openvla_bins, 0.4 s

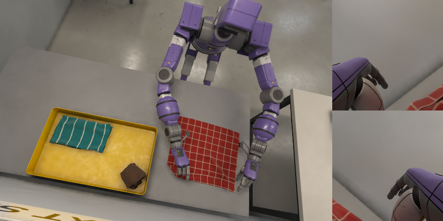R 93 317 989, 9 90 42, 26 39 -88, 39, tips 15 10 125, 15 85 125, 7 43 73, -10 40 66. L 373 379 1014, -39 83 39, 22 -33 92, 39, tips 15 -10 124, 15 -84 125, 7 -43 73, -10 -40 65. Base. Camera 1882, 12 -36 -93

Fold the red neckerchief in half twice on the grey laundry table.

133 100 112 156 121 131 106 128 128 128 128 127 128 128 128 128 128 128 128 134 99 104 150 145 132 108 128 128 128 128 128 128 128 128 128 128 128 128 128 128 128
